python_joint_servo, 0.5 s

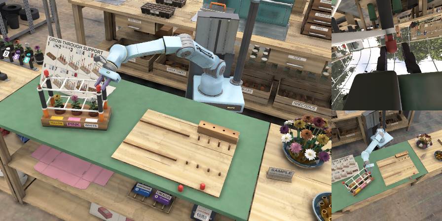R joints 36 49 -44 61 76 55 92, 566 -598 259, 77 -42 -48, 48 88 0, 30. Torso joints 407. Base. Camera 1715 -239 1064, -78 -2 -63, -7 100 5
arm.servo_j([0.625, 0.847, -0.766, 1.060, 1.323, 0.952, 1.607])
arm.gripper.move(0.030)
torso.move(0.407)
base.move(0.000, 0.000, 0.000)

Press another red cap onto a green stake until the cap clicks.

arm.servo_j([0.577, 0.740, -0.794, 1.225, 1.327, 0.971, 1.514])
